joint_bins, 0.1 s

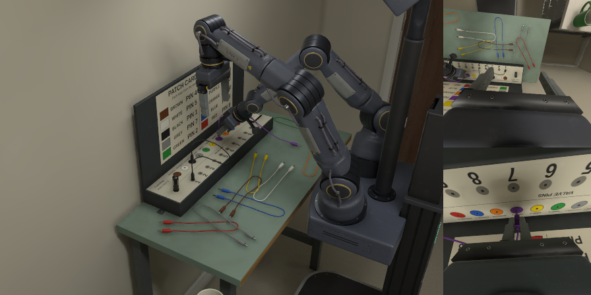R joints -41 58 -39 94 -2 2 22, 633 -83 97, 64 0 -76, 1 100 0, 10. L joints 15 17 34 63 -29 111 10, 434 282 433, -7 -1 -100, 1 100 -1, 100. Torso joints 517. Base. Camera -248 1397 1110, 43 -73 -53, -86 -51 0

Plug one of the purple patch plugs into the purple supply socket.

129 130 128 128 128 125 128 1 128 128 128 128 128 128 128 232 128 128 128 128
